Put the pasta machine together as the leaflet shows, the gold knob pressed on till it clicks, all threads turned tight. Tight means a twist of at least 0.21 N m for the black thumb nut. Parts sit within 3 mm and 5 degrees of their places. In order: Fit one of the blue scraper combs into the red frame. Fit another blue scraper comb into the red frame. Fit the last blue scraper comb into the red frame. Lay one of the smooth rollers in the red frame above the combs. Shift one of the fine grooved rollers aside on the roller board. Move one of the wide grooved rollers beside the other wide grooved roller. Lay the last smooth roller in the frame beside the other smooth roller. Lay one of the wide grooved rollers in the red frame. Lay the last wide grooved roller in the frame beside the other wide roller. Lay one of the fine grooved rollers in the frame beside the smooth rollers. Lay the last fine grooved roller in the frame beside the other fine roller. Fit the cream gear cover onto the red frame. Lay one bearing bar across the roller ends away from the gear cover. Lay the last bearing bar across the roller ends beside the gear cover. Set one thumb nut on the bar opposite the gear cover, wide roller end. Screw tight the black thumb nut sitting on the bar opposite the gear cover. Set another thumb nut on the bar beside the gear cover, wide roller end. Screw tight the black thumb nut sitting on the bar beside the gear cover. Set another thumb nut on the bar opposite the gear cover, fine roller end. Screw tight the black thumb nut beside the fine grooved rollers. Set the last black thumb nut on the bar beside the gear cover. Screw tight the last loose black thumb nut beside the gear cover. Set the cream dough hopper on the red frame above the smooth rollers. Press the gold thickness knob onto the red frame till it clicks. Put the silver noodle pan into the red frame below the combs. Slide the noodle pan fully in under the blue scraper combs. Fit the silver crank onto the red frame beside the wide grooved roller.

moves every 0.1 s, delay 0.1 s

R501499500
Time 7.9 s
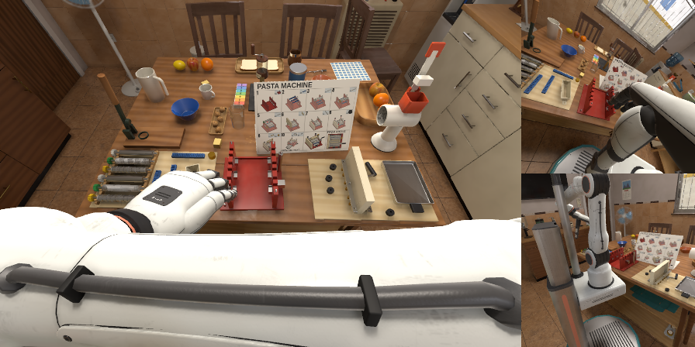C558 R468605289501600500533500594136t521485675i530648677m506649678r482650673l460647646e565529249 E519557

B499502501
B497508503
R501500500 B493517506
B490525510
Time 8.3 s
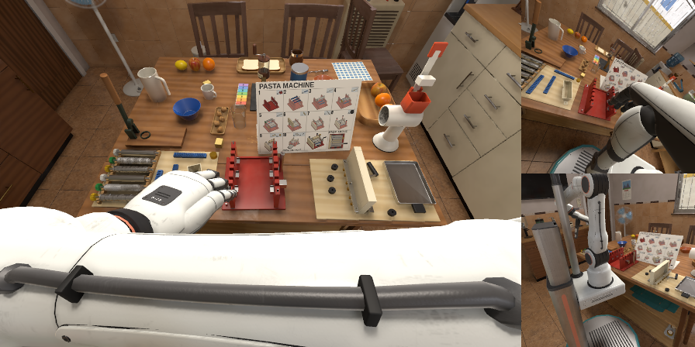C558 R468605289501600500533500594136t521485675i530648677m506649678r482650673l460647646e564529249 E519557

B487533513
B484540516
B481545518
B479550520
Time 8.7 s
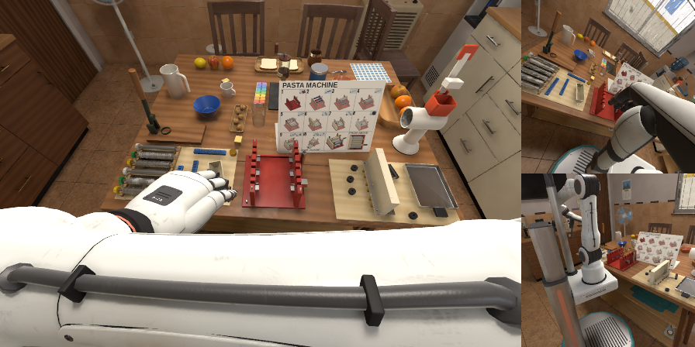C558 R468605289501600500533500594136t521485675i530648677m506649678r482650673l460647646e564529249 E519557

B477556522
B475560524
B474561525
B474563526
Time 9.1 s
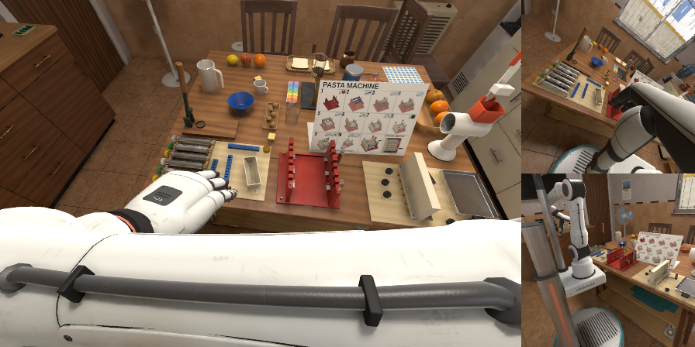C558 R468605289501600500533500594136t521485675i530648677m506649678r482650673l460647646e565529249 E519557

B474564526
B474563525
B475560524
B476558524
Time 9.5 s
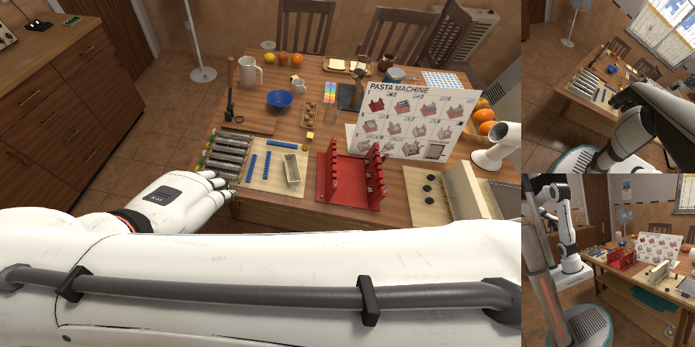C558 R468605289501600500533500594136t521485675i530648677m506649678r482650673l460647646e568529249 E519557

B477554522
B479549519
B482544517
B486537515
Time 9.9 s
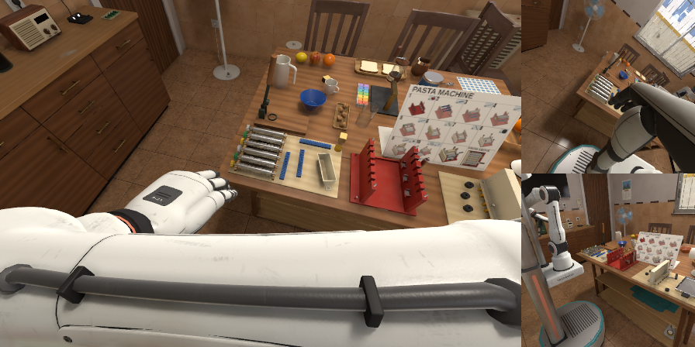C558 R469605289501600500533500594136t521484675i530648677m506649678r482650673l460647646e565529249 E519557

B488529512
B491522509
B494514506
hold
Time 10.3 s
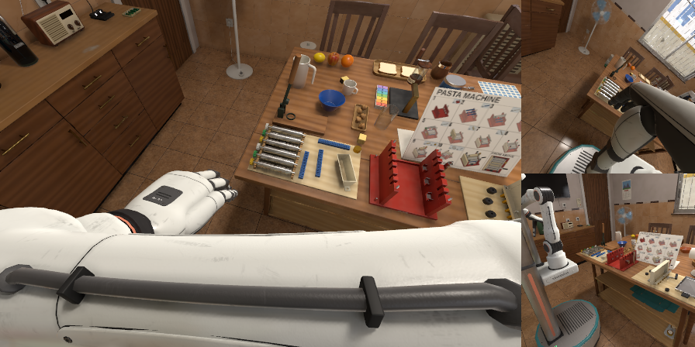C558 R469605289501600500533500594136t521484675i530648677m506649678r482650673l460647646e565529249 E519557

hold
hold
hold
hold
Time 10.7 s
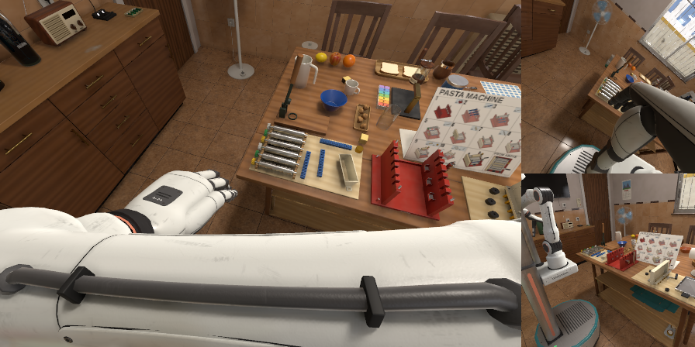C558 R468605289501600500533500594136t521484675i530648677m506649678r482650673l460647646e564529249 E519557

R501501500
R502506500e500506500
R502513500e500515500
R501519500e500520500
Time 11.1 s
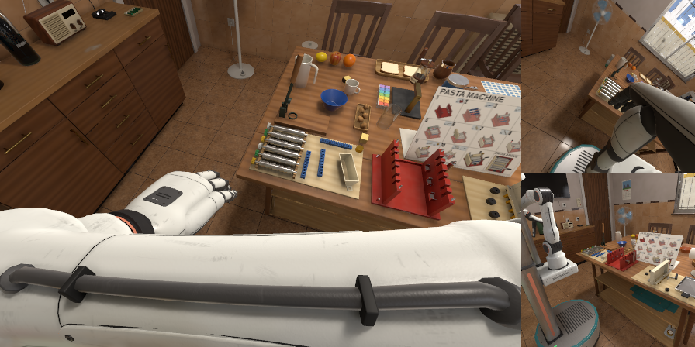C558 R468605289501600500533500594136t521484675i530648677m506649678r482650673l460647646e564529249 E519557

R501524500e499521500
R501524500e500520500
R501523500e500520500
R501519500e500520500
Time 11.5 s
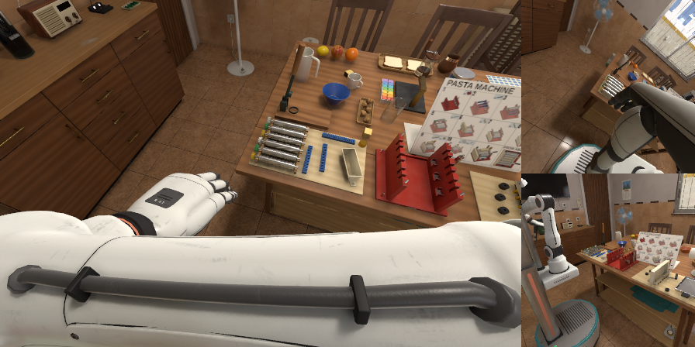C558 R468607289501600500533500594136t521484675i530648677m506649678r482650673l460647646e564529249 E519557

R502519500e500520500
R501518500e500520500
R501518500e500520500
R501518500e500520500
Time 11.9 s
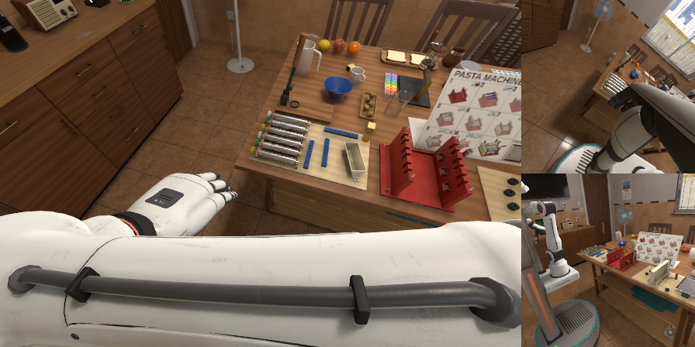C558 R468607289501600500533500594136t521484675i530648677m506649678r482650673l460647646e564529249 E519557

R502516500e501520500
R501510500e501517500
hold
hold
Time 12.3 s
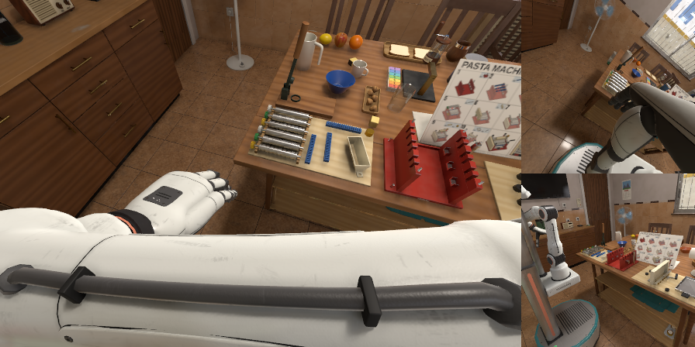C558 R468605289501600500533500594136t521484675i530648677m506649678r482650673l460647646e565529249 E519557

hold
hold
hold
E494498
E473492
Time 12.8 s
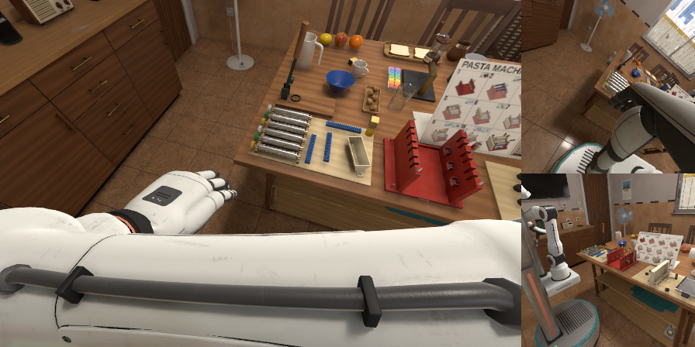C558 R468605288501600500533500595136t521484675i530648677m506649678r482650673l460647646e564529250 E519557

E441481
E411472
E392466
E392466
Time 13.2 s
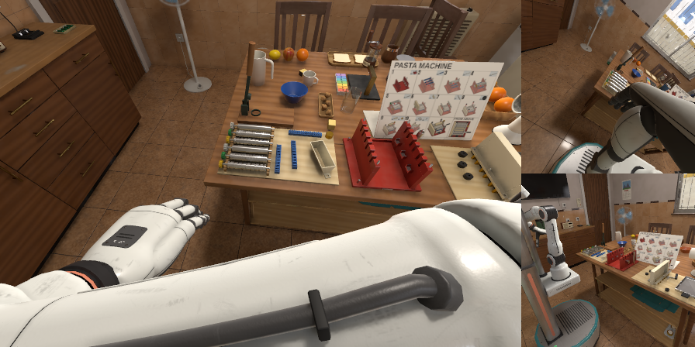C551 R450607270501600500495500600136t521484675i530648677m506649678r482650673l460647646e554531270 E497550

E412472
E446483
hold
hold
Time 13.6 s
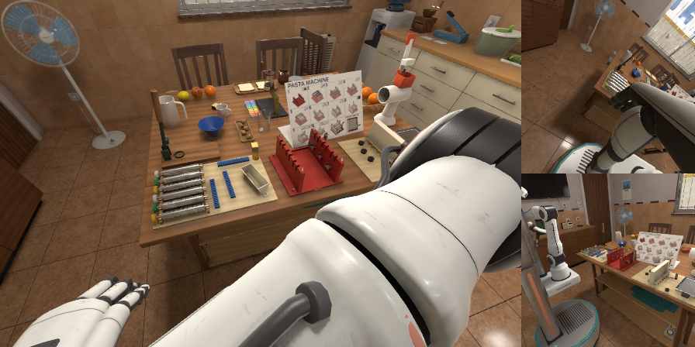C546 R443608255501600500471500596136t521484675i530648677m506649678r482650673l460647646e544532280 E483546

hold
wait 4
Ri501500500r500497501
Ri502500500m501500500r500465500l501486506
Ri503500500m502500500r501423476l505444506
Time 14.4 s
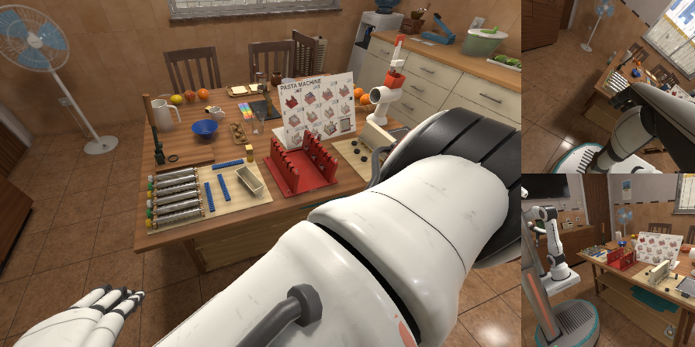C546 R443608254501600500470500595136t521485675i530648677m506649678r482647673l460647646e543532280 E482546

Rm503500500r503418439l510414476
Rr503448430l508430440
Rr502485453l504468439
Ri501500500l501496464
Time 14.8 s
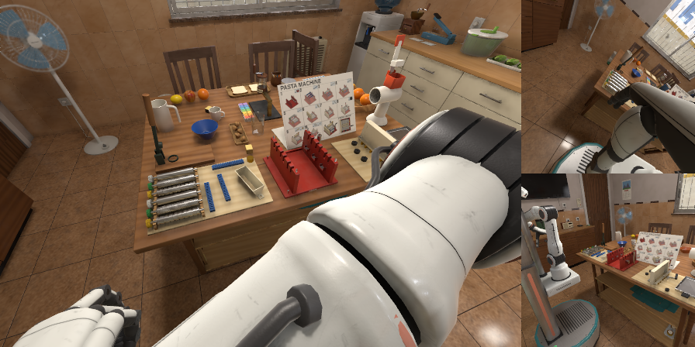C546 R443608254501600500470500595136t521484675i533648677m509649678r485556607l470554607e543532280 E482546

Rl501500492
R501500504500501500500t500503501i500494501m500497500r500501495l501501495
R503503514500504500500t500509501i500488501m500491500
R505507525501507499500t500511501i500486500m500488500
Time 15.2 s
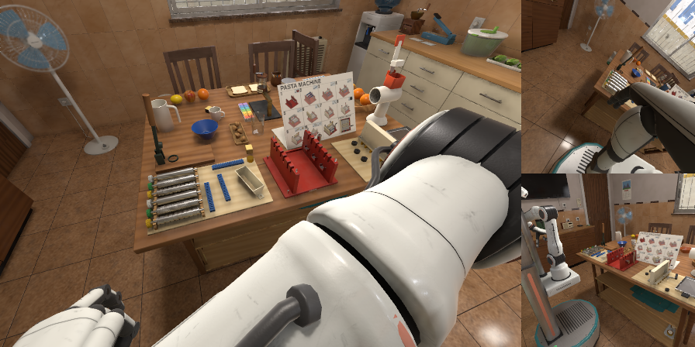C546 R443609256501600500472500596136t522486676i533644678m509647678r485557596l470555586e544532280 E482546

R506510537501511498500t500512500i500489500m500488500
R507513547502515497500t500511500i500489500m500488500
R508514551502516497500t500513500i500487500m500488500
R508514551502516498500t500513500i500488500m500488500
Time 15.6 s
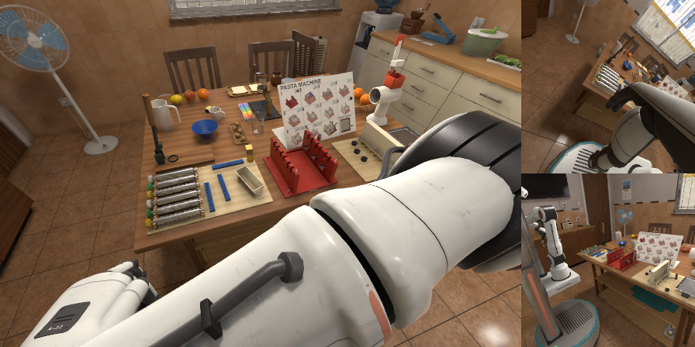C546 R446615276506600500493500600102t522504677i533625678m509629678r486557595l470555585e546533278 E482546

R509513551502515499500t500512500i500488500m500488500
R509514551502515500500t500511500i500488500m500488500
R509514552502516502500t500510500i500488500m500488500
R509514551502516503500t500510500i500488500m500488500
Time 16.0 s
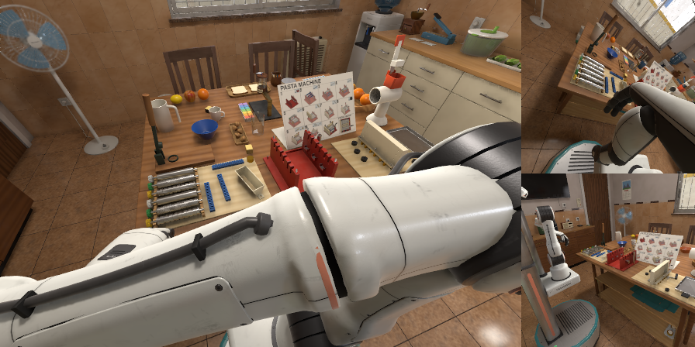C546 R450621298506600499516500599071t522519677i533609678m509613678r486557595l470555585e547532274 E482546

R510514552502516504500t500510500i500488500m500488500
R510514552502516504500t500510500i500488500m500488500
R510513551503515502500t500510500i500495500m500488500
R509514552503516501500t500510500i500495500m500495500
